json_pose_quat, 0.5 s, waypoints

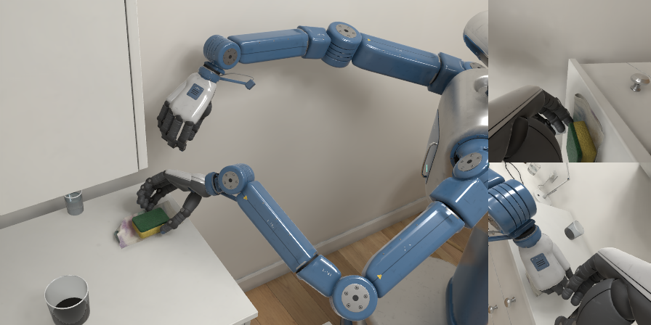R 896 268 202, 25 -6 -97, 26 97 0, 30, tips 21 40 176, 30 92 178, 6 92 178, -18 93 173, -39 96 155. L 931 430 35, 56 56 -62, -73 68 -4, 80, tips 21 -16 176, 30 -117 178, 5 -118 177, -18 -117 173, -39 -119 155. Camera 465 1552 1206, 15 -77 -62, -97 -23 5
{"right": {"position": [0.896, 0.268, 0.202], "rotation": [0.127, 0.130, 0.983, -0.015], "gripper": 0.030, "thumb": [0.021, 0.040, 0.176], "index": [0.030, 0.092, 0.178], "middle": [0.006, 0.092, 0.178], "ring": [-0.018, 0.093, 0.173], "little": [-0.039, 0.096, 0.155]}, "left": {"position": [0.931, 0.430, 0.035], "rotation": [0.409, -0.366, 0.821, 0.157], "gripper": 0.080, "thumb": [0.021, -0.016, 0.176], "index": [0.030, -0.117, 0.178], "middle": [0.005, -0.118, 0.177], "ring": [-0.018, -0.117, 0.173], "little": [-0.039, -0.119, 0.155]}}

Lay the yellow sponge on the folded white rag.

{"right": {"position": [0.897, 0.268, 0.201], "gripper": 0.031, "middle": [0.006, 0.093, 0.178], "ring": [-0.018, 0.092, 0.173]}, "left": {"position": [0.931, 0.430, 0.051], "gripper": 0.078, "thumb": [0.022, -0.016, 0.176], "middle": [0.005, -0.116, 0.177], "little": [-0.039, -0.120, 0.155]}}
